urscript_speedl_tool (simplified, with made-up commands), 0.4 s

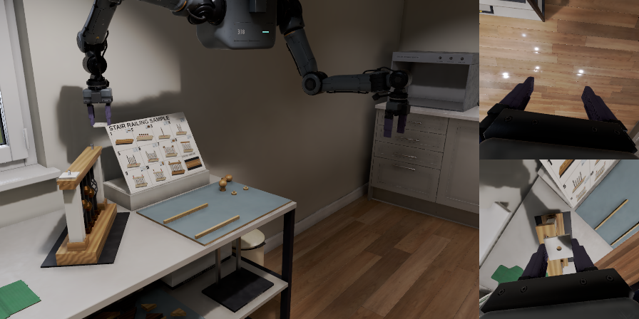R -510 315 1469, 1 100 0, 99 -1 17, 47. L 614 372 1568, 0 100 0, 74 0 67, 94. Camera 698, 0 30 95, 100 0 0

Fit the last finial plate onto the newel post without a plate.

right: speedl(in_tool([-0.024, -0.077, -0.005, 0.00, 0.01, 0.10]), a=5)
right: rq_move(156)
left: speedl(in_tool([0.000, 0.000, 0.000, 0.00, 0.00, 0.00]), a=5)
left: rq_move(0)
